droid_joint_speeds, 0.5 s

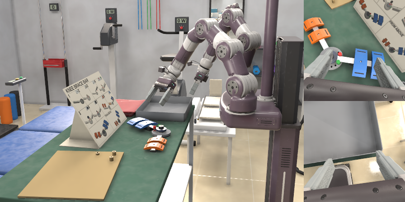R joints 45 -19 53 116 58 20 82, 319 -354 113, 43 -1 -90, 0 -100 0, 94. L joints -42 27 19 95 125 -58 132, 463 37 149, 43 54 -72, 78 -63 0, 94. Torso joints 668. Base. Camera 109 1709 614, 21 -94 -26, -98 -21 -2

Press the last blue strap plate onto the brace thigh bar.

done
